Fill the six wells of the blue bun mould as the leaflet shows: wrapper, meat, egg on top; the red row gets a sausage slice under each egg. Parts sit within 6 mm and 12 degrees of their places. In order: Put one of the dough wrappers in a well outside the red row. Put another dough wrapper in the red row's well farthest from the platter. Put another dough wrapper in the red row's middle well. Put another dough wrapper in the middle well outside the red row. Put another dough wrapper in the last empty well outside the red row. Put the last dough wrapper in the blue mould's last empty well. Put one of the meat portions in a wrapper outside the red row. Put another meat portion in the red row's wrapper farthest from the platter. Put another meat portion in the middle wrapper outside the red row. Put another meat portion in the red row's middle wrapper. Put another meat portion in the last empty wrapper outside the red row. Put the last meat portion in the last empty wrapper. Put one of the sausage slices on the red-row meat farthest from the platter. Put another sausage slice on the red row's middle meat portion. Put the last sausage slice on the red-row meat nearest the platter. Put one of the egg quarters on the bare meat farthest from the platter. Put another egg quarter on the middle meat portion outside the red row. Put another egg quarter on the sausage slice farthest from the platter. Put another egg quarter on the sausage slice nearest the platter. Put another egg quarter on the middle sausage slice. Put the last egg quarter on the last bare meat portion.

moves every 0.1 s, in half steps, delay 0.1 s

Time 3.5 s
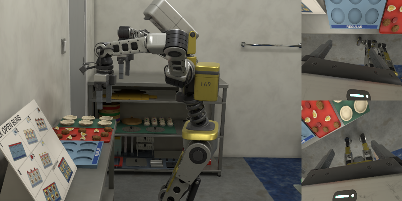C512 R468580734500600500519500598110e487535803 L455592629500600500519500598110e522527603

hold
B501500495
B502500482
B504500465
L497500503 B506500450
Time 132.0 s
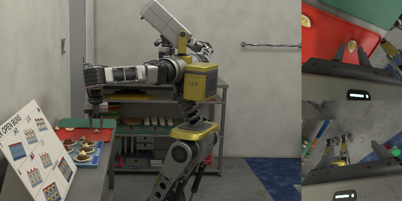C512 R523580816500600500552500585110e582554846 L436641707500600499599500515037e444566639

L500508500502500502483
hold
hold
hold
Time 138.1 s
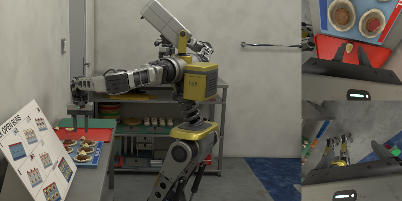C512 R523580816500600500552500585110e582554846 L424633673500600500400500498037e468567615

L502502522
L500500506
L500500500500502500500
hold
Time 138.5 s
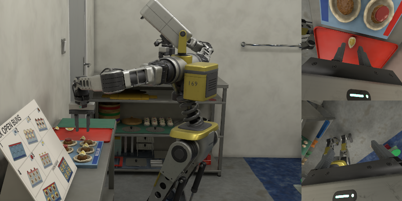C512 R523580816500600500552500585110e582554846 L425634677500600500400500498037e464566618

L500504500
L500524500
L500546498500502502500
L498546498
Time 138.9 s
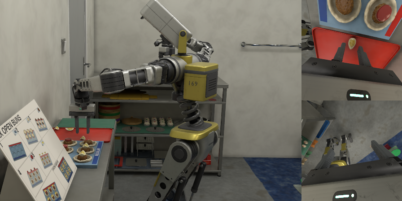C512 R523580816500600500552500585110e582554846 L425637677500600500400500499037e463566618

L500534500
L500518500
L500508500
hold
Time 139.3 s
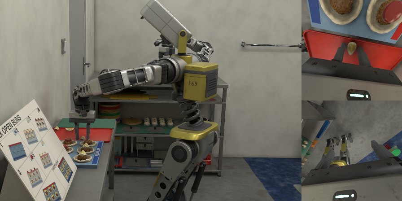C512 R523580816500600500552500585110e582554846 L424644677500600500400500500037e462567619

hold
L500500500500500500483
hold
hold
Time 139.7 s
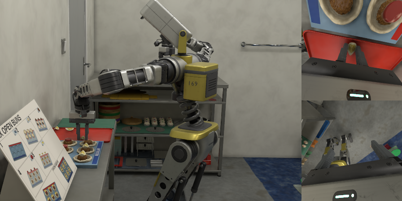C512 R523580816500600500552500585110e582554846 L424644677500600500400500500024e462567619

hold
L500496500
L500474500
L497454492
L481448463500498500500
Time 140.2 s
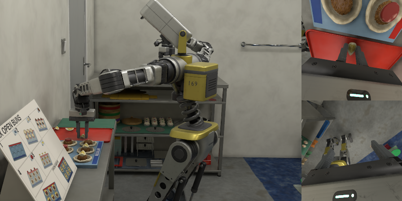C512 R523580816500600500552500585110e582554846 L424640677499600500400499500024e463567619

L465454432
L458464415500498498500e537508479
L460472413500498498500e531510486
L467480432500498500500e519506491
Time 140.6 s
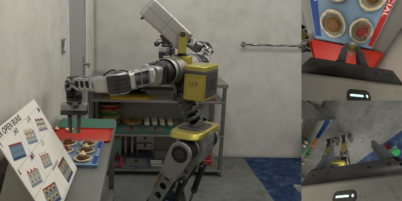C512 R523580816500600500552500585110e582554846 L417631662500600500400500498024e470567614

L477488458e510504497
L488494479
hold
hold
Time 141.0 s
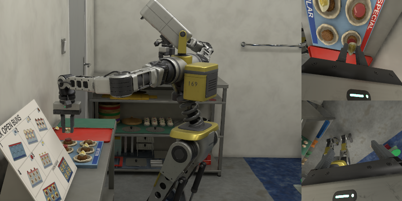C512 R523580816500600500552500585110e582554846 L413628654500600501400500498024e472568613

hold
L500516500500498500500
L500530500
L500530500
L500520500
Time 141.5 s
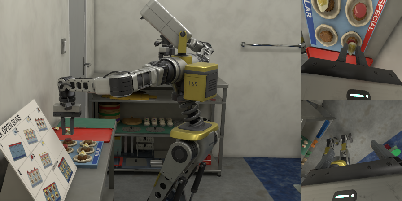C512 R523580816500600500552500585110e582554846 L413632654500600500400500497024e472568613

L500512500
L500506500500500500513
L500502500
hold
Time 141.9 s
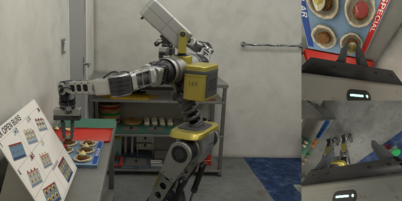C512 R523580816500600500552500585110e582554846 L413635654500600500400500497025e472568613

hold
L500496500
L500476500
L499458508
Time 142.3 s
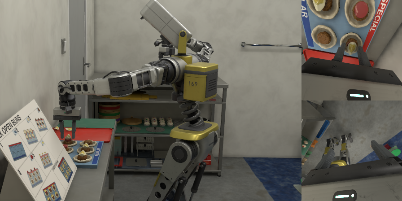C512 R523580816500600500552500585110e582554846 L413634654500600500400500497037e472568613

L493464541
L486480577500502500515
L483496596498504500500
L483506599
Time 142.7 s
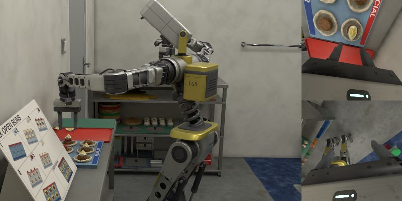C512 R523580816500600500552500585110e582554846 L411627665500600500400500498052e467567616

L483512597500502500500
L483512597
L483512597502502500500
L483510599502504500500e445486570
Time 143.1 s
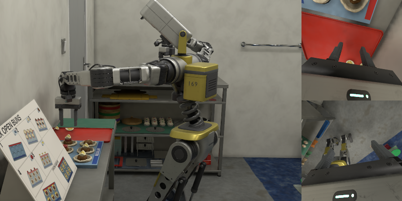C512 R523580816500600500552500585110e582554846 L407630687500600500400500499052e452564628

L481510600
L481510594500502502500
L487510571
L491504547500502500500
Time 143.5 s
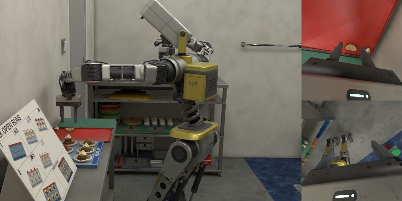C512 R523580816500600500552500585110e582554846 L403632708500600500400500501052e440562645

L496502522
hold
L500500500
hold
L500502500
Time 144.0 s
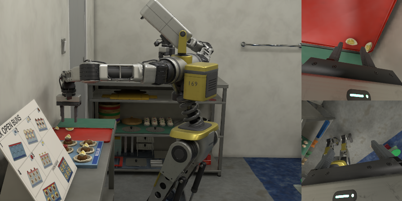C512 R523580816500600500552500585110e582554846 L403633712500600500400500502052e438563651

L500524498
L500544498500502502500
L500544500
L500534500502500500500
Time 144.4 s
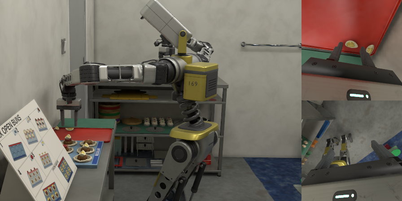C512 R523580816500600500552500585110e582554846 L403639712499600500400499503052e437565651

L500520500
L500508500500500500484
hold
hold
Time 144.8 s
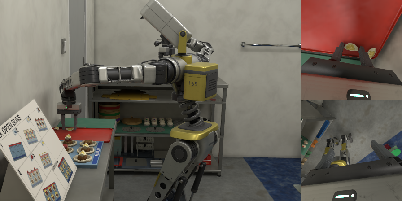C512 R523580816500600500552500585110e582554846 L402643712500600500400500503040e437567652

hold
L500496500
Re502500500 L500476500e502484496
L501456492500504500500
L505452460500522500500
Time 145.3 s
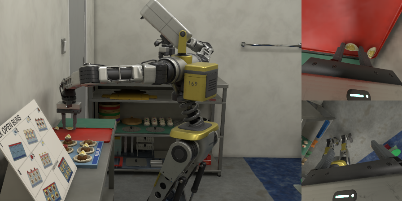C512 R523580816500600500552500585110e582554846 L403641712500600500400500503040e437565652

L511460425500540500500
L513470407500550500500
L513480403500552498500
L513482401498552498500
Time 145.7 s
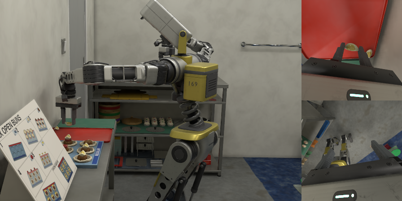C512 R523580816500600500552500585110e582554846 L405632698499600501404499528040e444563639

L513484401498554500500
L515484401500554500500
L515484401500554500500
L513488401498554500500
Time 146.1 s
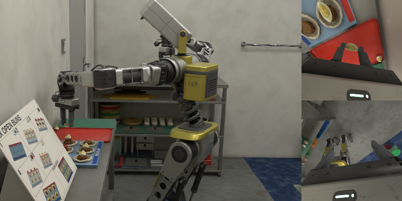C512 R523580816500600500552500585110e582554846 L408628676499600501423499564040e457565623

L513496401498554500500
L513500401498554498500
L515500401500554498500e558518472
L515502401500556500500
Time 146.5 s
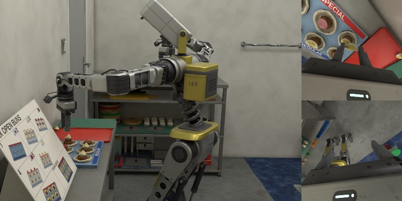C512 R523580816500600500552500585110e582554846 L410626654500600500455500589040e471567614

L513504405498554500500
L509504425498540500500
L506504451500526500500
L502504476500514500500
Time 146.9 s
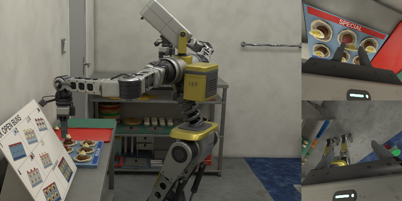C512 R523580816500600500552500585110e582554846 L413627634500600501491499600040e481570609

hold
hold
hold
L500514502
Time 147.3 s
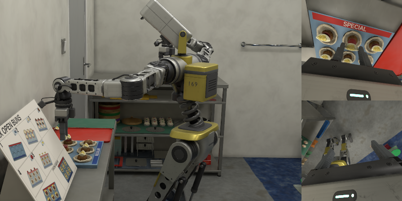C512 R523580816500600500552500585110e582554846 L414627631500600500497499600040e482570609

L500528502
L500528500498500500500
L500520500
L500512502
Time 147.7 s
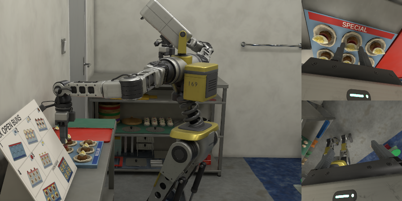C512 R523580816500600500552500585110e582554846 L414632631500600500497500600040e482570609

L500506500500500500512
hold
hold
hold
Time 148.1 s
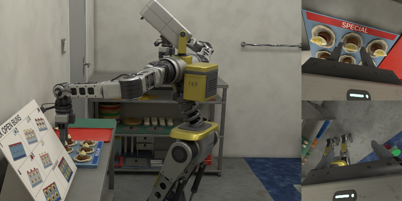C512 R523580816500600500552500585110e582554846 L414634631500600500497500600052e482570609

L500496500
L500476502
L497458512500500502500
L485464545500500506500
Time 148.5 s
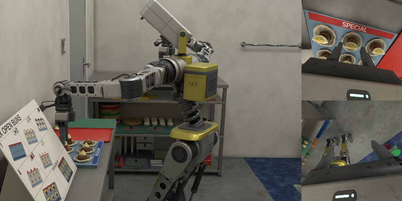C512 R523580816500600500552500585110e582554846 L413630632499600500497500600052e482570609

L472480580501500510500
L465494597499500510500
L465502601499500512500
L465504601501500512500
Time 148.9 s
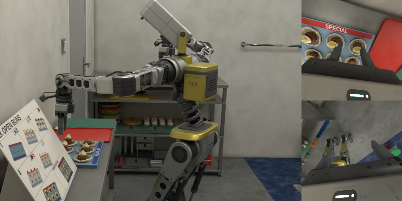C512 R523580816500600500552500585110e582554846 L407626649492600499497501600052e475568612

L465504599501500512500
L465506599501500512500
L465508601501500512500
Re500500500 L465508599499500514500e438484555
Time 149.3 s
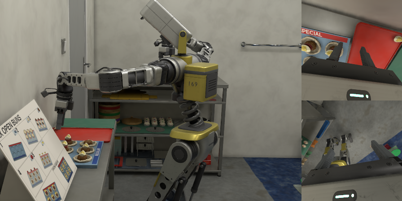C512 R523580816500600500552500585110e582554846 L400628671483599499497500600052e462566620

L465508599499500514500e438484561
L465506599501498514500e441486569
L467510599501498512500
L465508599501500512500
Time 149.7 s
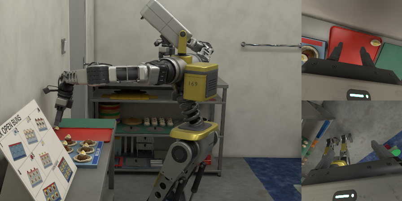C512 R523580816500600500552500585110e582554846 L392629693474596498495500600052e448563633

L467508595501502512500
L475506574501500510500
L484504549500500506500
L492500523500500504500
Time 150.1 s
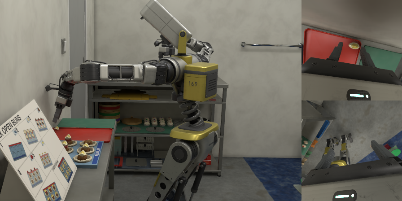C512 R523580816500600500552500585110e582554846 L386631711467594498495500600052e438563649

L498500506
L500500500
hold
L500504500
L500524498
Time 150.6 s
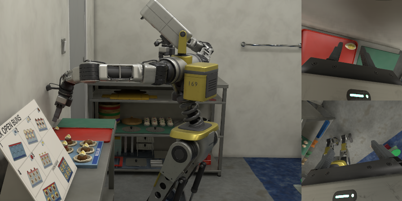C512 R523580816500600500552500585110e582554846 L385631713465594498495500600052e437563652

L498544498500498500500
L498546500e497512512
L500534500e497506512
L500518500
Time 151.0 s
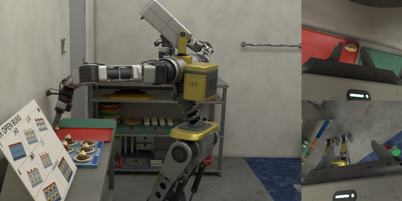C512 R523580816500600500552500585110e582554846 L385639713466594498494500600052e436565654

L500508500500500500484
hold
hold
hold
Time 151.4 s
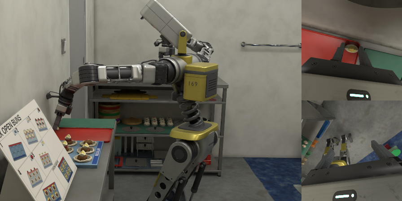C512 R523580816500600500552500585110e582554846 L385641713466594498494500600040e436566654

L502496500
L502474498
L504454496500508500500
L517458481500530498500
L529474464500554498500
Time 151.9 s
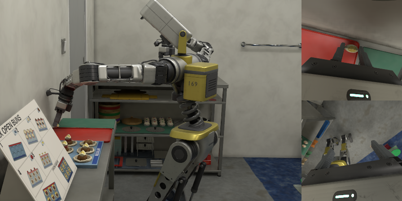C512 R523580816500600500552500585110e582554846 L385636713465594499497500600040e437564652

L535486457500564500500
L537492457500566500500
L537496457500566500500
L537498457500568500500
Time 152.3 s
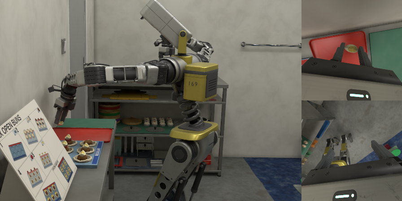C512 R523580816500600500552500585110e582554846 L393632704469594514541500591040e446564636

L537498457500568500500
L535496457500566498500
L535496457498566498500
L537498457498568500500
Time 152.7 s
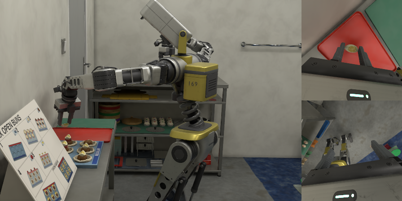C512 R523580816500600500552500585110e582554846 L401631695480594528580500560040e456566624

L537498457500568500500
L535498457500566500500
L535498457500566500500
L537496457500568500500
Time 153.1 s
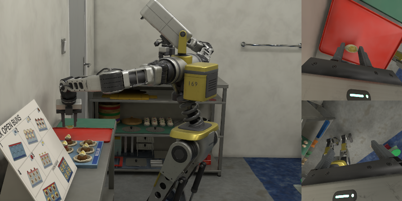C512 R523580816500600500552500585110e582554846 L409630685495594534599500514040e463566618

L537496457500568500500
L535498457500568500500
L535498457500568500500
L537496457498566500500
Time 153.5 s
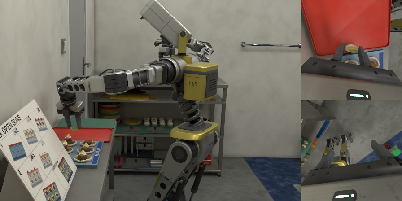C512 R523580816500600500552500585110e582554846 L417630676513594532593500463040e467567616

L537496457498566500500
L537496457500568500500e510508495
L535496457500566500500e514508495
Re500502502 L535496457500566500500e514506493
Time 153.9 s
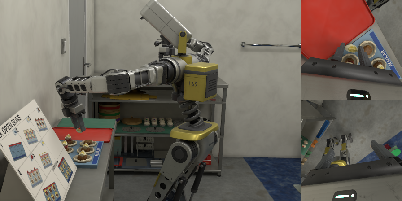C512 R523580816500600500552500585110e582554846 L425629666526594522563500422040e470567614

L537498457500566498500e516504495
L535498459500564500500
L526498468500550500500
L518498479498532500500
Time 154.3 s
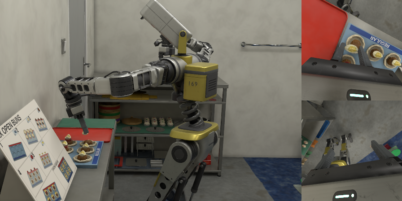C512 R523580816500600500552500585110e581554846 L433628657533594507518501402040e473568613

L509500491500516500500
L502500498
hold
hold
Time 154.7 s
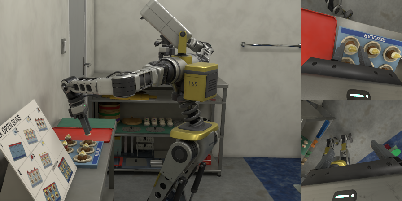C512 R523580816500600500552500585110e581554846 L435628654534594501503500400040e475568612

L500516500
L502530500498500500500
L502530500
L500520500500500500500
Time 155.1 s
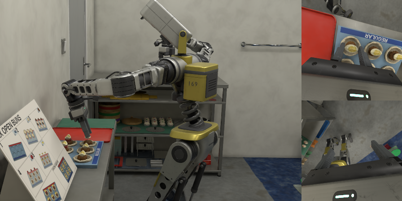C512 R523580816500600500552500585110e581554846 L435632654534594501503500400040e474568612

L500512500
L500506500500500500512
hold
hold
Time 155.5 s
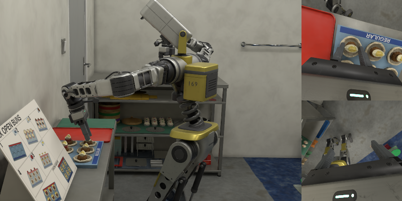C512 R523580816500600500552500585110e581554846 L435634654534594501503500400053e474568612

hold
L500496500
L500478500
L500458504500500502500
L506440522501500510500
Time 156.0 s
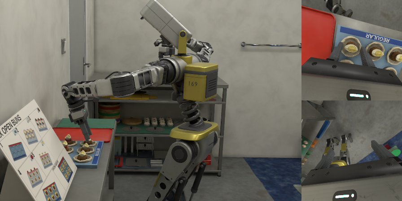C512 R523580816500600500552500585110e581554846 L435632654534594501503500400052e474568612

L511430539499500518540
L514430549498500524540
L512432553500500526540
L512434557500500526518
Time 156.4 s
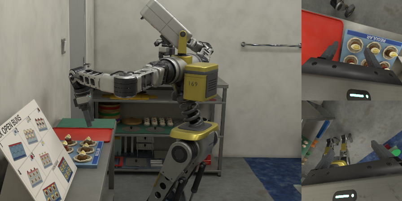C512 R523580816500600500552500585110e581554846 L437618662522598500503499400092e477568611

L514436555500500526500
L511452543499500520500
L508470527499500512500
L503486514500500506500
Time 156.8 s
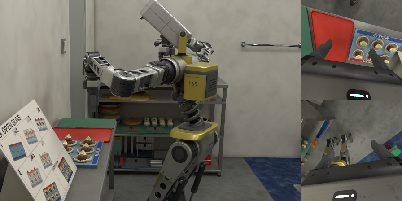C512 R523580816500600500552500585110e581554846 L440605673503600500503499400110e474567612

hold
L500500500
hold
hold
